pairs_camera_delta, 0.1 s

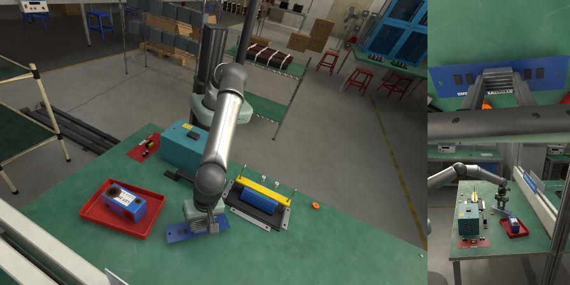R -46 260 653, -17 76 63, -93 8 -35, 39. Base. Camera 662, 17 -76 -63

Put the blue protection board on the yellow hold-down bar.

position x=+23 y=-17 z=+1 rotation rx=-0.7 ry=+3.1 rz=+2.5 grip=-10 | base forward=+0 left=+0 turn_left=+0.0
